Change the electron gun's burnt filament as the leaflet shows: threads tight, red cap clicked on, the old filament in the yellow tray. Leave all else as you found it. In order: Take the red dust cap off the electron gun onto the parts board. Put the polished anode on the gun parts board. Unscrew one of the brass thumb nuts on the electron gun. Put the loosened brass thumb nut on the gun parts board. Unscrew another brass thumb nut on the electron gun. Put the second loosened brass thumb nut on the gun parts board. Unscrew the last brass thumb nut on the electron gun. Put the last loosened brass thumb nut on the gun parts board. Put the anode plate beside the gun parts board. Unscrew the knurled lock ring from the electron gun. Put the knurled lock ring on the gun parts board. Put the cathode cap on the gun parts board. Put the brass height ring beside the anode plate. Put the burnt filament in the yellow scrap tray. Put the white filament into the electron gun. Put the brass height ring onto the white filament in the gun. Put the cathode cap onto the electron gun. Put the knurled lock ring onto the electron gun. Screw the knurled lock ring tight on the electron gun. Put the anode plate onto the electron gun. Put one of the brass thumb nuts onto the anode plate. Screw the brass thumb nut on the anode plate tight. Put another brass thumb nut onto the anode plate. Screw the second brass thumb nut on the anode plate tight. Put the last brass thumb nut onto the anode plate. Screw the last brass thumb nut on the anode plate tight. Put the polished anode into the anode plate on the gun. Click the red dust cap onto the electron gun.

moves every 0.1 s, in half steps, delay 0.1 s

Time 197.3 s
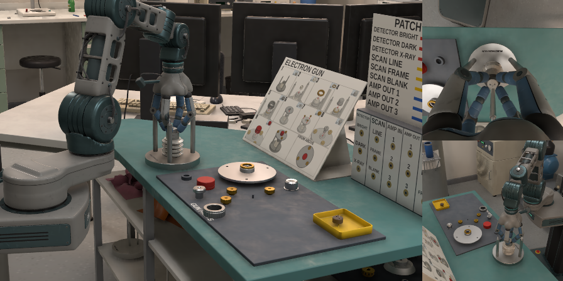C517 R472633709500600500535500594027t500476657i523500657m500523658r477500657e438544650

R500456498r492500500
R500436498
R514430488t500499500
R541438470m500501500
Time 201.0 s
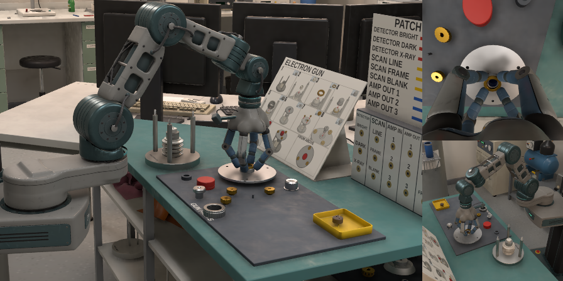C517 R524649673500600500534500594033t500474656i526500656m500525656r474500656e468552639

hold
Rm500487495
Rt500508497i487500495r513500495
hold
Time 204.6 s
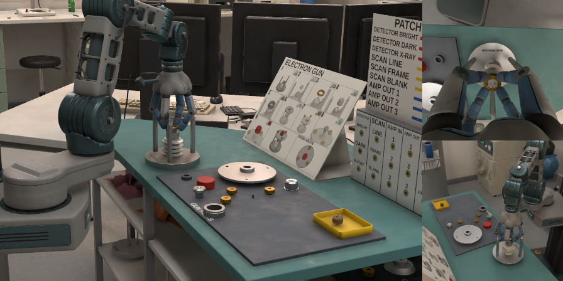C517 R472633709501600502534497594032t500474656i525500656m500525656r475500656e437543649

R500512500
R498510500
R500506500
R500502500
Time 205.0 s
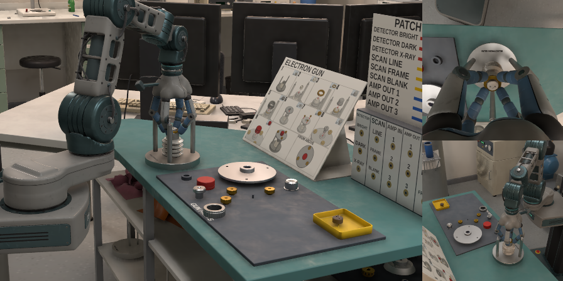C517 R472635709501600502534497594032t500474656i525500656m500525656r475500656e437544649

hold
hold
Rt500504499i493500497m500493497r507500497
Rt500499500i499500500m500499500r499500500
Rt500498500i502500500m500502500r498500500
Rt500496500i504500500m500504500r496500500
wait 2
Ri502500500m500503500r498500500
R500492500m500502500
R500478500496498501500
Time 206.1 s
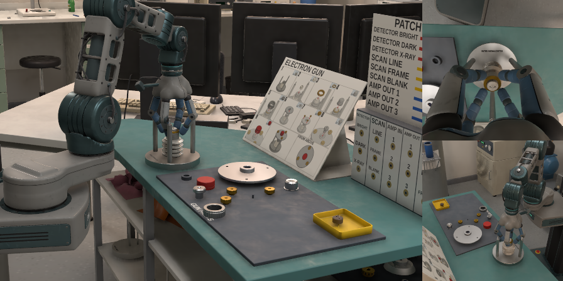C517 R472635709501600502534497594040t500470656i530500657m500529657r470500656e437544649

R500458500495498503500i501500500m500501500r499500500
R500442500t500499500i501500500m500501500r498500500
R511430492t500498501i502500501m500502501r498500501
R528424478
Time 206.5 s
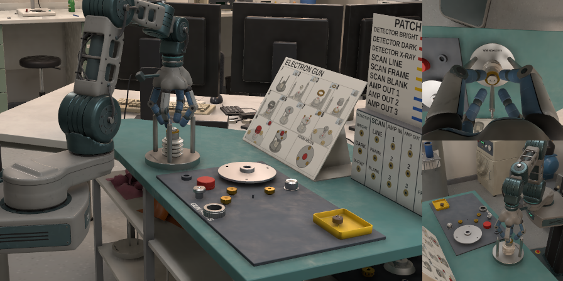C517 R472627709500600500533500594042t500469656i531500657m500531657r469500657e437543648

R553442462t500498501
R578472442
R596496431498498500500
R601504425
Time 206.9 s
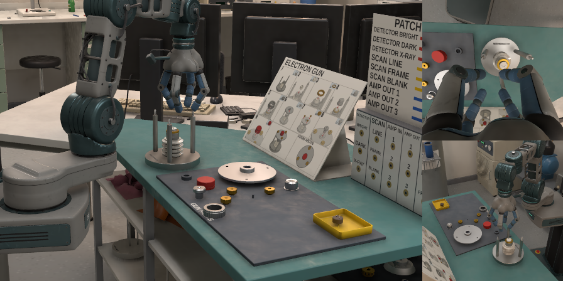C517 R482616702500600501533499594046t500467657i533500658m500533658r467500657e440543643

R599508427500496500500
R599516427
R599526429500498500500
R594536432500498500500
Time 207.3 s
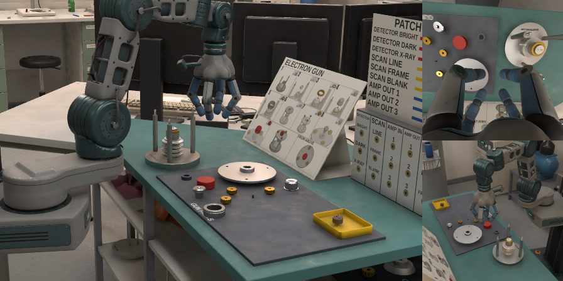C517 R504617686500600500531500595046t500467658i533500658m500533658r467500657e450544638

R592542434500498498500
R592546432500498498500
R592548432500496498500
R592548434
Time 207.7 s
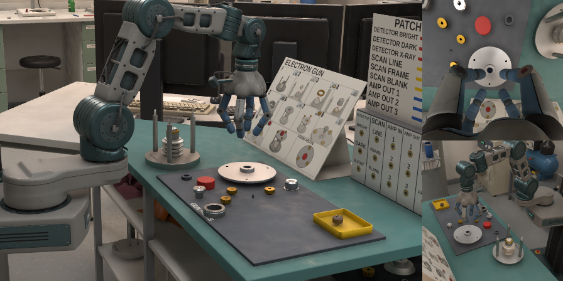C517 R523626672499600500529500596046t500467658i533500658m500533658r467500657e463548635

R590546436500498498500
R583542439
R574538447500498498500
R560532457500496498500
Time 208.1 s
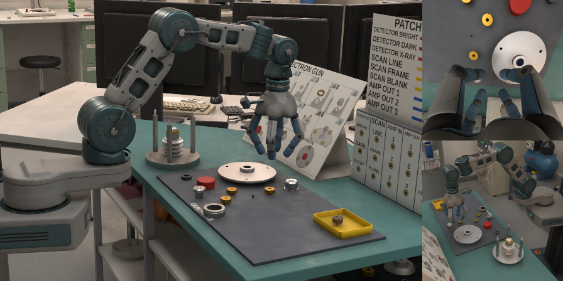C517 R542636658499600500527500596046t500467658i533500658m500533658r467500657e478556631

R541520472
R518508487
hold
hold
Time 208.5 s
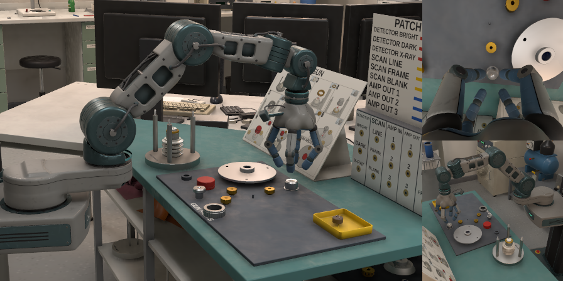C517 R551640652500600500525500597046t500467658i533500658m500533658r467500657e485561628

hold
R500522500498510500500t500501500i499500500m500499500r501500500
R500544502498518500500t500504499i494500498m500494498r506500498
R502554502500514500500t500501500i499500500m500499500r501500500
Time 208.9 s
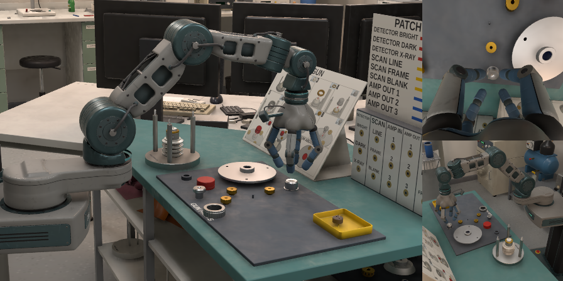C517 R551642652500600500528500596046t500467658i533500658m500533658r467500657e485561629

R502550500t500504499i494500498m500494498r506500498
R500538498t500500501i501500501m500501501r499500501
R500522500
R498510500m500503501
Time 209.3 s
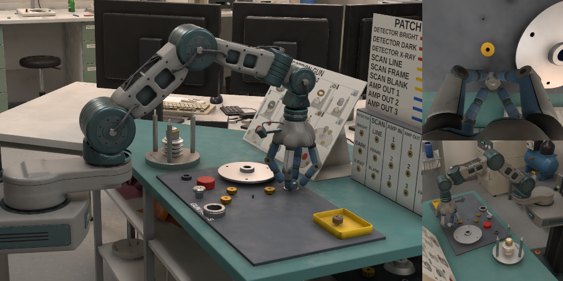C517 R552652652500600500534500594039t500471657i528500657m500528656r472500656e487564630

Rt500499500
R500500500i501500500r499500500
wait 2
Rt500513500i488500500m500488500r512500500
hold
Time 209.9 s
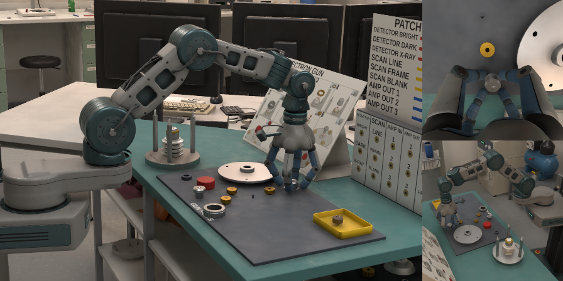C517 R552653652500600500534500594043t500469658i531500658m500531657r469500657e487564630

Rt500506500i494500500m500494500r506500500
Rt500503497i494500497m500495497r505500497
Rt500507495i487500493m500487493r512500493
Rt500512493i482500490m500482490r517500490
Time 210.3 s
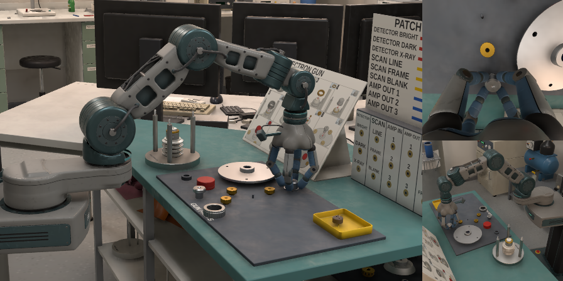C517 R551653652500600500534500594030t500476658i524500658m500525658r476500658e487564630

Rt500511495r516500492
R500494500t500510495m500484492
R500488500
R500474500i484500492
